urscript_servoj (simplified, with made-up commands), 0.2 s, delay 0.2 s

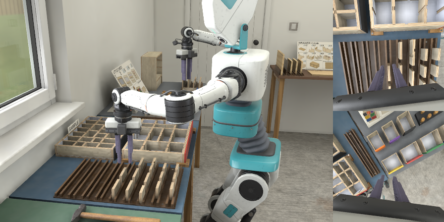R joints 120 72 -101 106 -76 104 62, 400 -379 239, 0 0 -100, -45 -89 0, 30. L joints 86 76 -91 108 -93 85 -41, 407 398 77, 0 0 -100, -95 -30 0, 30. Torso joints 329. Base. Camera -151 1438 666, 33 -89 -32, -94 -35 0
right: servoj([2.0896, 1.2558, -1.7669, 1.8525, -1.3287, 1.8126, 1.0801])
right: rq_move(194)
left: servoj([1.4929, 1.3346, -1.5830, 1.8825, -1.6148, 1.4920, -0.7143])
left: rq_move(195)
set_torso([0.329])
set_base([0.000, 0.000, 0.0000])

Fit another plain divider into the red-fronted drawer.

right: servoj([2.0901, 1.2552, -1.7669, 1.8537, -1.3291, 1.8134, 1.0817])
left: servoj([1.4668, 1.3957, -1.5843, 1.8412, -1.6224, 1.4678, -0.9182])
set_base([0.000, 0.000, -0.0002])
